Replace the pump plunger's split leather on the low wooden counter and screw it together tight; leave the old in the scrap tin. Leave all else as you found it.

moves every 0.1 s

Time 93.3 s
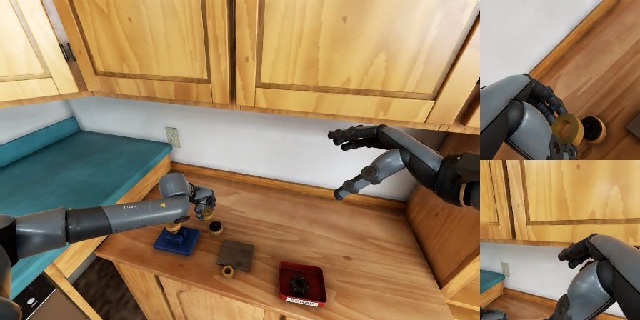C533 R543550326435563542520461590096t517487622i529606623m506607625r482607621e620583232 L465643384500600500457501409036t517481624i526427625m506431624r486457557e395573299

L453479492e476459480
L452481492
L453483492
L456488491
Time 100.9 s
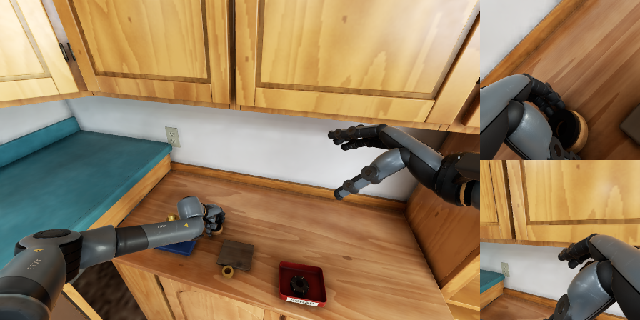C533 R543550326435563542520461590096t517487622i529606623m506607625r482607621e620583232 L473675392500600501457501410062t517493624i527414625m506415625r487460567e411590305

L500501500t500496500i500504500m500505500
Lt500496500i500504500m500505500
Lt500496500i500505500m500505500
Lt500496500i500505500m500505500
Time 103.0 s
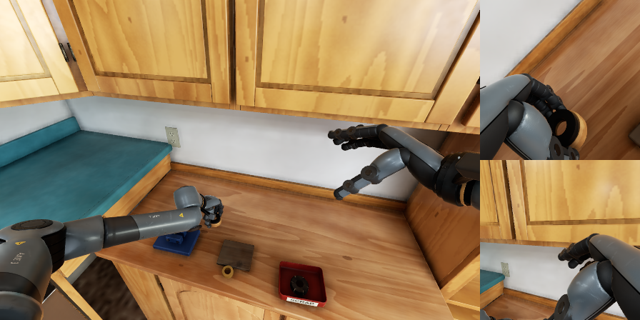C533 R543550326435563542520461590096t517487622i529606623m506607625r482607621e620583232 L472661392500600501457501410047t517486624i526422625m506424624r487458557e406584305

L490465496
L486467494
L483469493
L479472492
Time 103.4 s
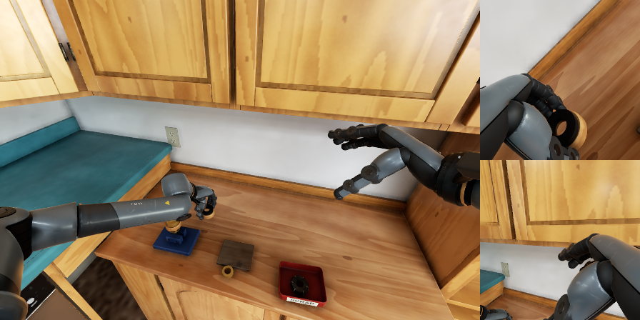C533 R543550326435563542520461590096t517487622i529606623m506607625r482607621e620583232 L466647389500600501457501410047t517486624i526422625m506424624r487458557e399573303

L475475491
L472479490
L470482489499499500500
L469485488
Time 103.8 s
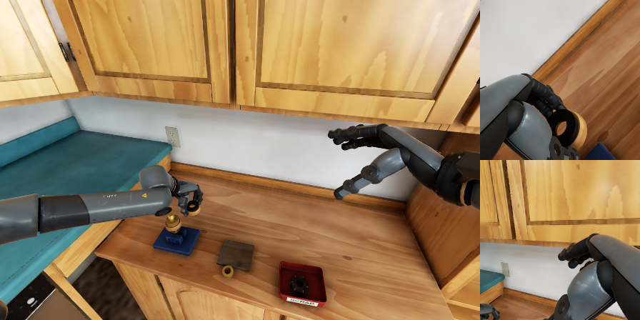C533 R543550326435563542520461590096t517487622i529606623m506607625r482607621e620583232 L453638385500600501457501410047t517486624i526422625m506424624r487458557e391562296

L468487487
L468490487t500487499i500507499r500499499
L469494489
L476500491
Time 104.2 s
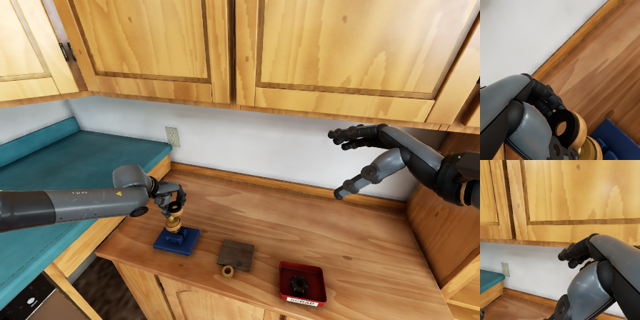C533 R543550326435563542520461590096t517487622i529606623m506607625r482607621e620583232 L440634380500600501457501410047t516487624i526423625m506424624r486457556e386551288

L486507494
L494508498
hold
hold
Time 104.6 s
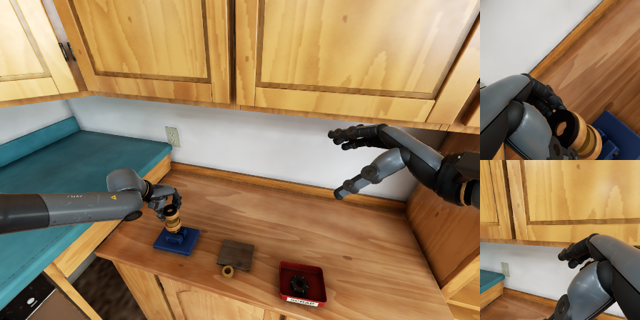C533 R543550326435563542520461590096t517487622i529606623m506607625r482607621e620583232 L437637378500600500457500410047t516487624i526423625m506424624r486457556e385550287

hold
hold
hold
L500501500
L499503500
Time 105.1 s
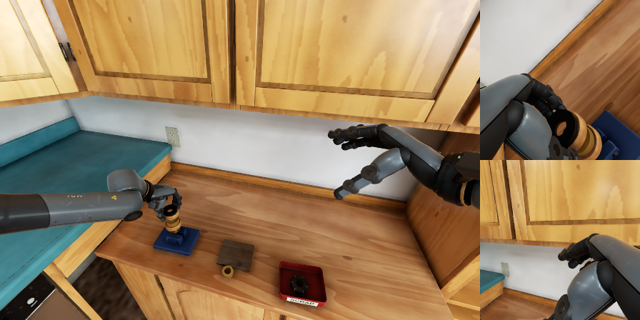C533 R543550326435563542520461590096t517487622i529606623m506607625r482607621e620583232 L437637379500600501457500410047t516487624i526423625m506424624r486457556e385550287

L499505500
L499505500
L499505500
L500505500
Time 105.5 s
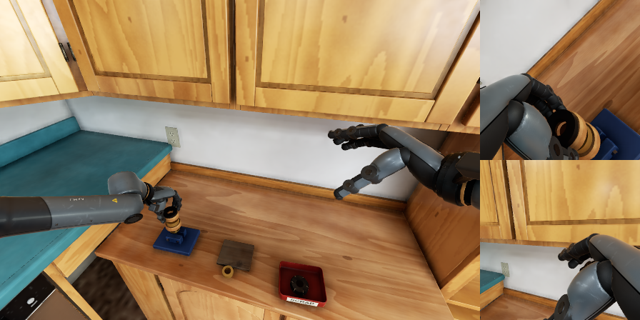C533 R543550326435563542520461590096t517487622i529606623m506607625r482607621e620583232 L437640379500600500457500410047t516487624i526423625m506424624r486457556e385551287

L500505499
L500505499
L500505500t502486498
L500506500
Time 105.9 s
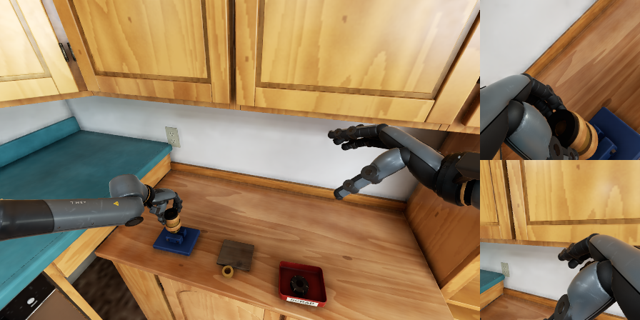C533 R543550326435563542520461590096t517487622i529606623m506607625r482607621e620583232 L437642379500600500457500410046t516486624i526423625m506424624r486457556e385553288

L500506499
L500505499
L500505500
L500505500
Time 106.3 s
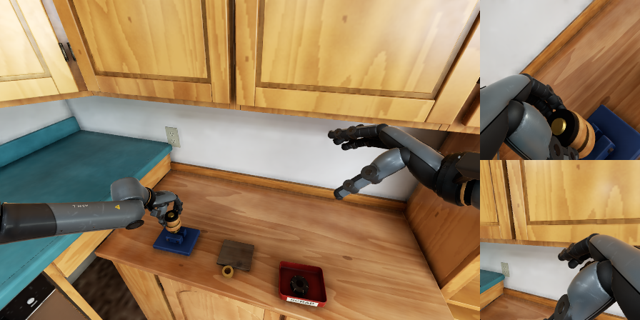C533 R543550326435563542520461590096t517487622i529606623m506607625r482607621e620583232 L437645379500600500457500410046t516486623i526422625m506424624r486457556e385555288

L500505500
L500505500
L500505499
L500504499
